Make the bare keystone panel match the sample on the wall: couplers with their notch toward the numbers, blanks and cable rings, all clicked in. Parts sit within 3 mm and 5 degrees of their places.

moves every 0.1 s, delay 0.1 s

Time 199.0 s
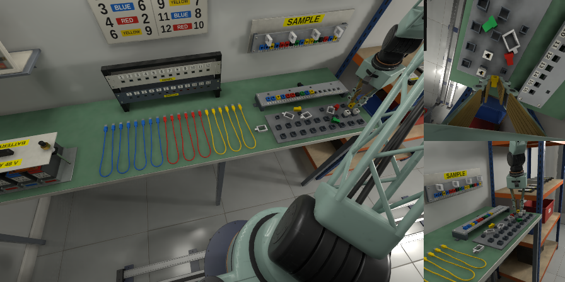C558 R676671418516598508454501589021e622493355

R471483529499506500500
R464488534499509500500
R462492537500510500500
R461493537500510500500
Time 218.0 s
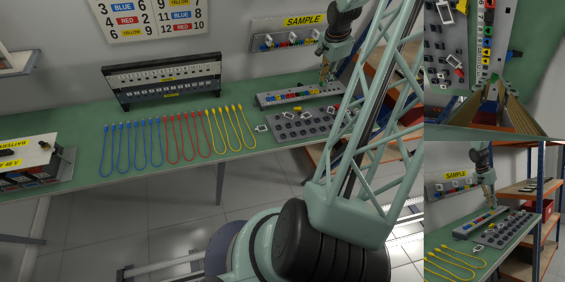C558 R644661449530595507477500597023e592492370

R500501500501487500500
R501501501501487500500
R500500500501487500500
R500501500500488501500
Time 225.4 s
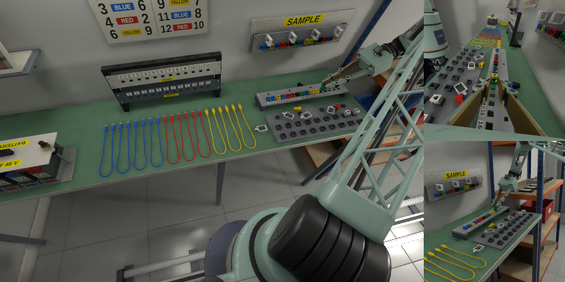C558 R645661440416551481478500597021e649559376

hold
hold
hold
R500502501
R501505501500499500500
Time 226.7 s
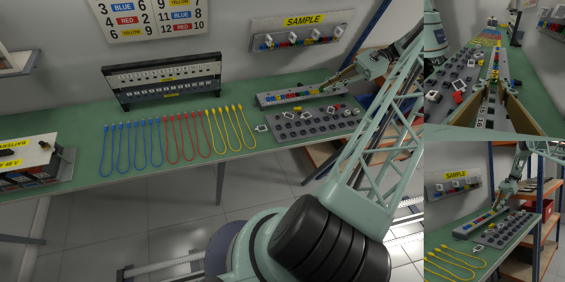C558 R645666440416550480477500597021e651566378

hold
hold
R500500500500500500510
hold
hold
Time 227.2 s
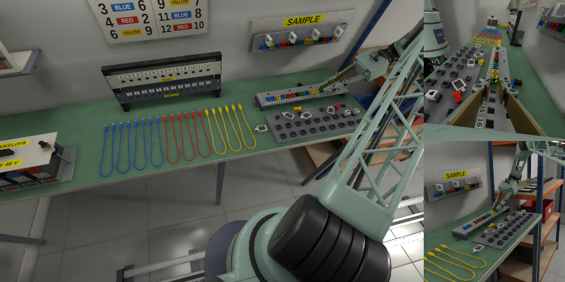C558 R645667440416550480477500597021e651566378

hold
R503496501500502500500
R509490503499504499500
R511485504498508496500
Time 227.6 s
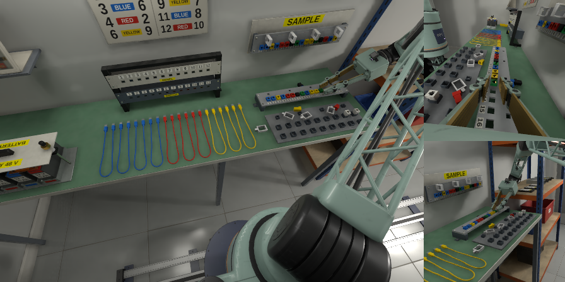C558 R646666440416550481478500598031e651566377

R505484507496513494500
R498486508496516492500
R492492509496516491500
R488494508495516491500
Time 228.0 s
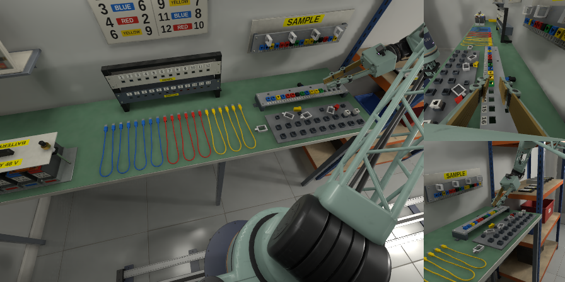C558 R648660443417555492495506600031e651553373

R488496507495517491500
R489497506495517491500
R490497505495517491500
R489498505495516491500
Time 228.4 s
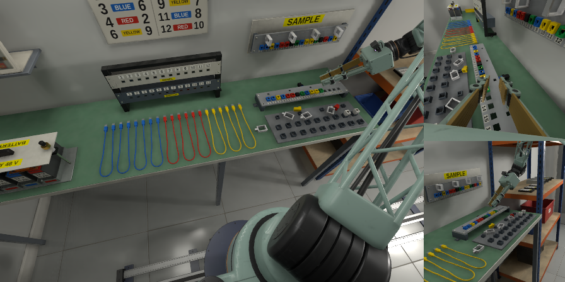C558 R642659446424564508521513597031e646533368

R489499504495516491500
R489499505495516490500
R489499505495516490500
R489499505495516491500
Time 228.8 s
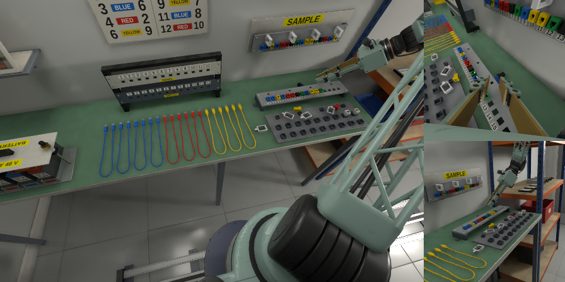C558 R638659448436574520546516587031e637516364

R490500504495516491500
R489500504495516491500
R489500505495516491500
R489501505494516491500
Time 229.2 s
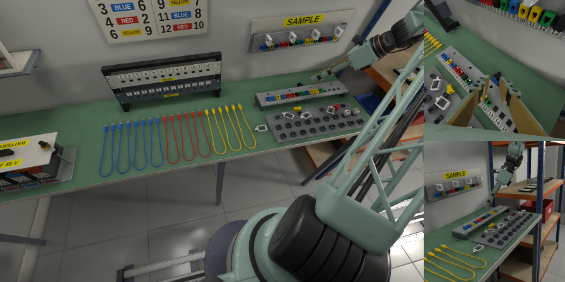C558 R633659450451582529568514572031e627502361

R488502506494516492500
R488503506495516491500
R489505506495516491500
R488507506494517491500
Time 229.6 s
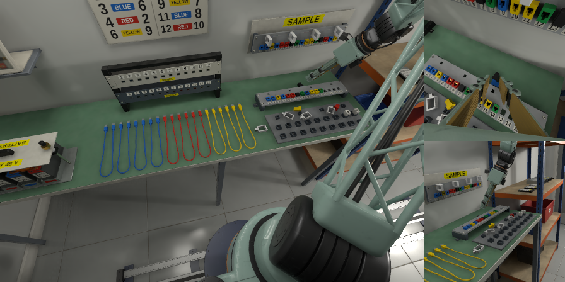C558 R628660452469589533584510553031e614494361

R489511507494517492500
R491514508495514492500
R495517508496511493500
R496516506498507496500
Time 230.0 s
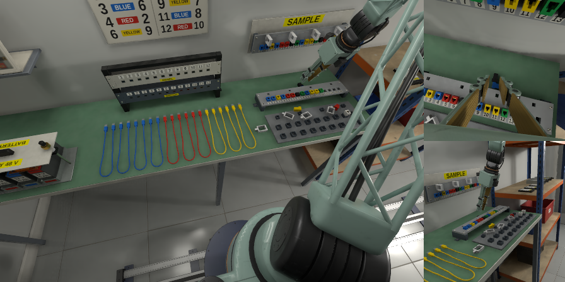C558 R624664455487594531595503530031e603491365

R499508503499503498500
R500501500
R500500500
hold
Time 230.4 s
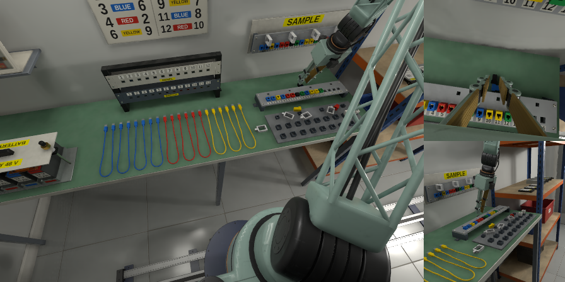C558 R623668457492595530597500524031e600493368

hold
R500505501
R500510502
R500514503
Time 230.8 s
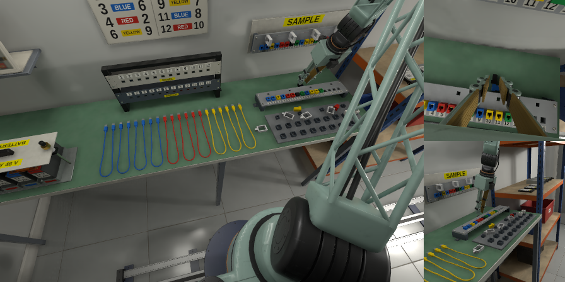C558 R623669457493595530597500524031e600493368

R500514504
R499512504
R499510503
R500506502
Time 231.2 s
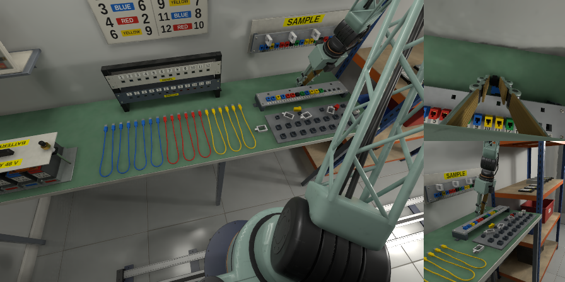C558 R622675459492595529597500524031e601498371

hold
R500500501
R500500500500500500482
hold
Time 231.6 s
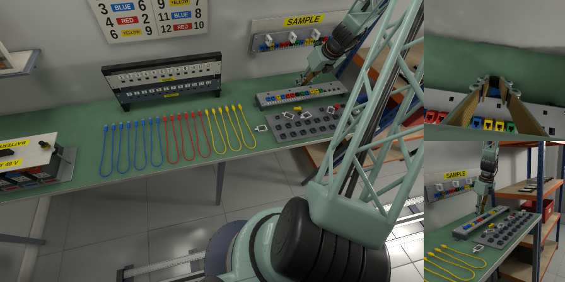C558 R622676459492595529597500524031e601499373

R500500500
hold
hold
hold
